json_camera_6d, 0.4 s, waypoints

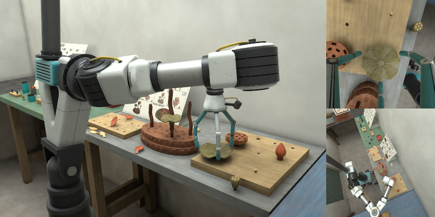R 191 145 1074, 6 97 25, -89 16 -43, 132, tips 0 -72 199, 63 36 199, -63 36 200. Base. Camera 543, -4 -95 -31
{"arm": {"position": [0.191, 0.145, 1.074], "rotation": [0.451, 0.195, -0.871, -0.891, 0.159, -0.426], "gripper": 0.132, "thumb": [0.000, -0.072, 0.199], "index": [0.063, 0.036, 0.199], "middle": [-0.063, 0.036, 0.200]}, "base": [0.000, 0.000, 0.000]}

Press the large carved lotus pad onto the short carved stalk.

{"arm": {"position": [0.191, 0.147, 1.074], "rotation": [0.463, 0.200, -0.864, -0.885, 0.160, -0.437], "gripper": 0.132, "thumb": [0.000, -0.072, 0.199], "index": [0.063, 0.036, 0.199], "middle": [-0.063, 0.036, 0.199]}, "base": [0.000, 0.000, 0.000]}
